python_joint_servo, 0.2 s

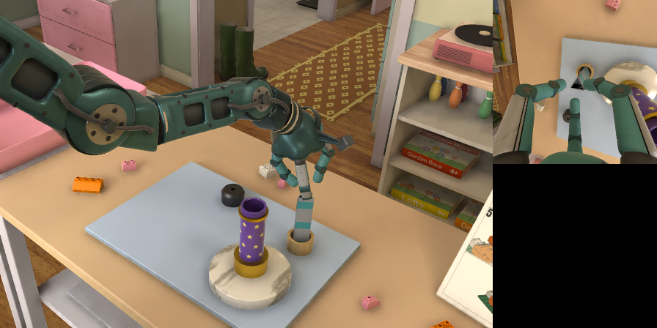R joints 32 34 48 -21 -30 -155, 563 -340 932, 20 -19 -96, -69 66 -28, 32, tips 0 -25 152, 21 12 152, -21 12 152. Torso joints 819. Camera -255 -464 1519, 80 23 -56, 30 -95 3
arm.servo_j([0.551, 0.600, 0.844, -0.371, -0.516, -2.703])
arm.gripper.move(0.032)
arm.move_thumb(0.000, -0.025, 0.152)
arm.move_index(0.021, 0.012, 0.152)
arm.move_middle(-0.021, 0.012, 0.152)
torso.move(0.819)

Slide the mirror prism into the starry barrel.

arm.servo_j([0.550, 0.642, 0.685, -0.466, -0.417, -2.596])
arm.gripper.move(0.025)
arm.move_thumb(0.000, -0.021, 0.152)
arm.move_index(0.017, 0.010, 0.152)
arm.move_middle(-0.017, 0.010, 0.152)
